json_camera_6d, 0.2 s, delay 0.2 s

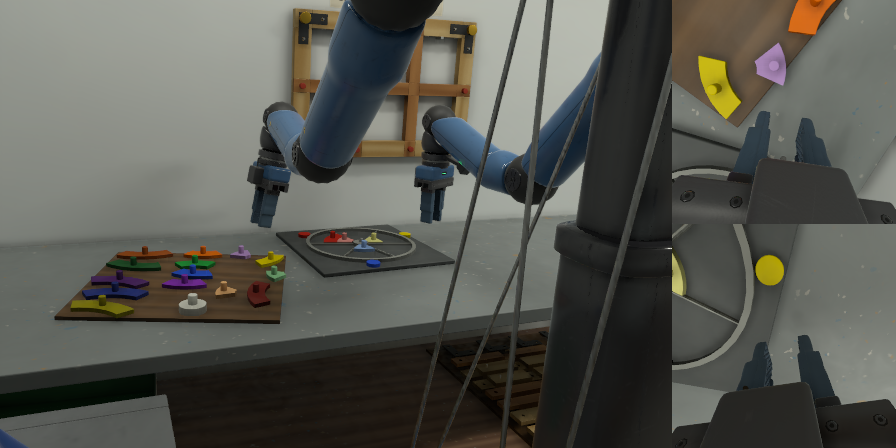R 226 -18 1404, -4 97 25, 66 -16 73, 28. L -164 -9 1299, -21 97 13, -54 -23 81, 28. Base. Camera 409, 4 -97 -26
{"right": {"position": [0.226, -0.018, 1.404], "rotation": [-0.748, -0.200, 0.633, 0.663, -0.161, 0.731], "gripper": 0.028}, "left": {"position": [-0.164, -0.009, 1.299], "rotation": [-0.815, -0.097, -0.572, -0.541, -0.230, 0.809], "gripper": 0.028}, "base": [0.000, 0.000, 0.000]}

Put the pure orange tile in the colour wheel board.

{"right": {"position": [0.226, -0.018, 1.404], "rotation": [-0.748, -0.199, 0.634, 0.663, -0.161, 0.731], "gripper": 0.028}, "left": {"position": [-0.234, -0.002, 1.262], "rotation": [-0.617, -0.036, -0.786, -0.768, -0.188, 0.612], "gripper": 0.028}, "base": [0.000, 0.000, 0.000]}
